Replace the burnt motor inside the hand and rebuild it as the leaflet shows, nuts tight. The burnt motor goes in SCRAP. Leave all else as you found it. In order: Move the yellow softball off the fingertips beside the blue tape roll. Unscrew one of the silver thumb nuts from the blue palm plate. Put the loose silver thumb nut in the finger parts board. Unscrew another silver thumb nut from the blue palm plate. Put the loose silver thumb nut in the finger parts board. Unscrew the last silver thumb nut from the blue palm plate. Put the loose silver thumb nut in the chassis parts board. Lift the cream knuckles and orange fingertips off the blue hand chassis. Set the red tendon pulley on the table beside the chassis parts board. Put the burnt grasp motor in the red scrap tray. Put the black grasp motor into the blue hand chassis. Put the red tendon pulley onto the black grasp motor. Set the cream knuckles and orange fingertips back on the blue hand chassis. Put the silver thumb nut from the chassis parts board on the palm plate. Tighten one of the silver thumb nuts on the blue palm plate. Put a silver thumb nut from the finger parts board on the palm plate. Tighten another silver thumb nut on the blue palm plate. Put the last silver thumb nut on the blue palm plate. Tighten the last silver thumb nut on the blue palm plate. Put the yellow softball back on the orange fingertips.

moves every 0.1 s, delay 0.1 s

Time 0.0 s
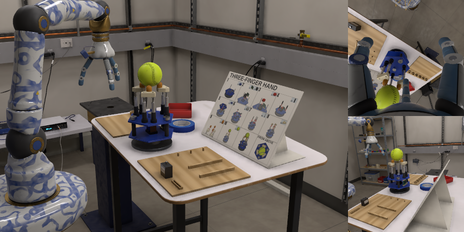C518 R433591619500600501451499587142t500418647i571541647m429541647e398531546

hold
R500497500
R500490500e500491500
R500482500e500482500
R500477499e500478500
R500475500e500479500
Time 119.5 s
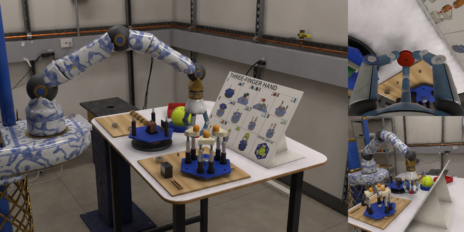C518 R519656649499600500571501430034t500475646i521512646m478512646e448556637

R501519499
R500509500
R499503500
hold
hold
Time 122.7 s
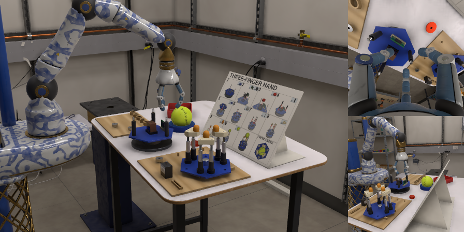C518 R485622651501600500548500412059t500462646i533519647m468519646e411522635

R469510502499505501500
R484508501
hold
hold
hold
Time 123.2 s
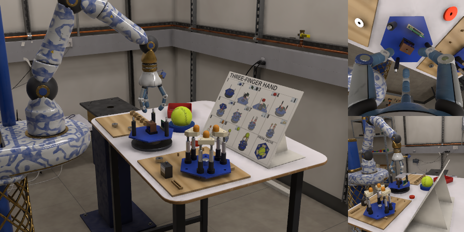C518 R474625652501600500543499410059t500462646i533519647m468519646e407520634

R500515500
R500529500
R500531500
R499527500
R499520500
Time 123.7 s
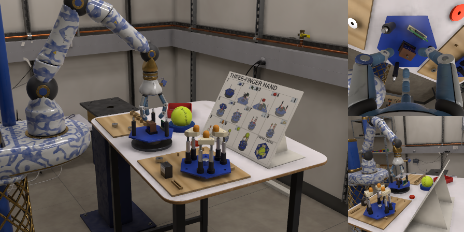C518 R474636652500600499543500410059t500462646i533519647m468519646e413523637

R500513500
R500507500
hold
hold
hold
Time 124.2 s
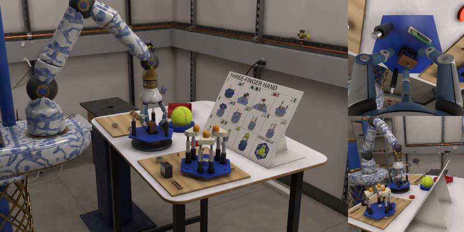C518 R474641652500600499543499410059t500462646i533519647m468519646e415524637

Rt500505500i495497500m504497500
Rt500511500i490495500m509494500
Rt500512500i490494500m510494500
Rt500512500i489494500m510494500
Rt500508500m507496500
Rt500504499i494496498m506497498
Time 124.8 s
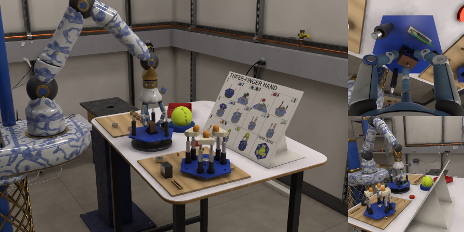C518 R474641652500600500543499410033t500476647i522512647m478512647e415524637

Rt500508496i488493494m512493494
Rt500510495i486492493m515492493
R500495500m513493494
R500486500i487494494
R500473500
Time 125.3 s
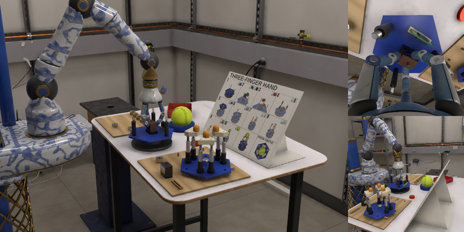C518 R474640652500600500543500410027t500479645i519510646m480510646e414523637

R500459500
R502455505501499500500t500510496i485493493m515493493
R505460513501497500500t500511495i483492491m517492491
R508470525501494499500t500512494i481491490m519491490
R512480538502491498500
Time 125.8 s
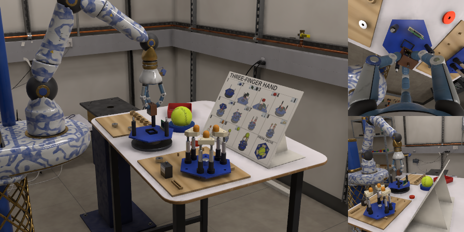C518 R475619656501600501546500411026t500480645i519510646m480510645e405519635

R514487546502489497500t500512495
R514490548503488497500
R514492548503488497500
R514497547503489496500
R514503547503489496500
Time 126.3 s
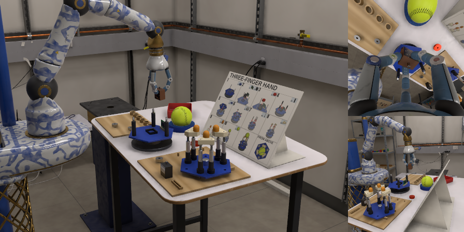C518 R483612682506600506564501423025t500481645i519510645m480510645e412524644

R514508546503488496500e519515516
R514513546502488495500e520517517
R514517545502489495500e519520521
R513519546503489495500
R514520546503488495500
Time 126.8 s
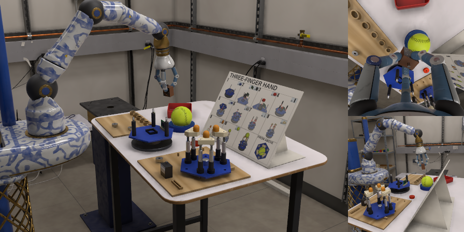C518 R491619708511599511579498439025t500481645i519510645m480510645e423535655

R514520546502488495500
R514520546502489495500t500510495i481492490m520492490
R514520546502489494500
R514520545502489494500
R514520546502489494500
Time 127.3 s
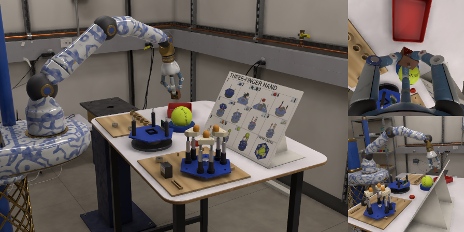C518 R499630734517597516590491458025t500481645i519510645m481510645e432555670

R515520546502489494500
R511515535501491495500
R505508516
R502501503
hold
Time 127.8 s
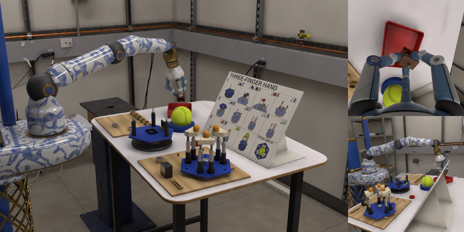C518 R504637751520596520595486471025t500481645i519510645m481511645e434575680

Ri480493490m520492490
R500507500
R500521498
R500529497
R500528498
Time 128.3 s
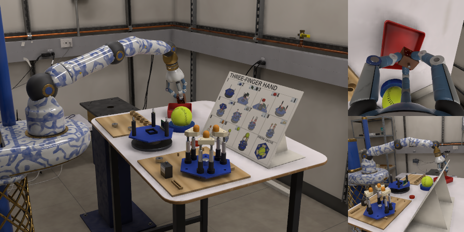C518 R504643750521596520595486471025t500482645i519511645m480511645e435575680

R499523499
R499518500
R500510500
hold
R500500499t500509496i480493490m521493490
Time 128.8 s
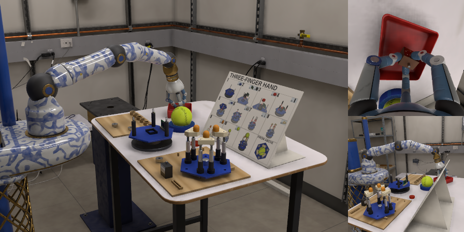C518 R504653750521596520595485471025t500482644i519511645m480511645e435578680

hold
R500500500
Rt500505498i489496496m511496496
Rt500500499i499500500m500499500
Rt500499500i501500500m499500500
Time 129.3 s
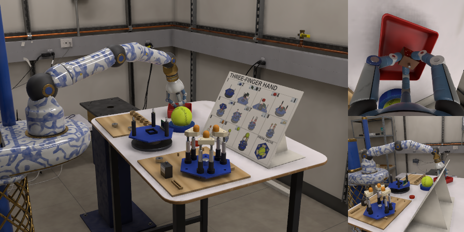C518 R504653750521596520595485471026t500481644i519511646m480511646e435578680

Rt500498500i501501500m499501500
Rt500498500i501501499m499501499
Rt500497500i502501499m498501499
Rt500490501i508505500m492505500
Rt500485502i511507501m489507501
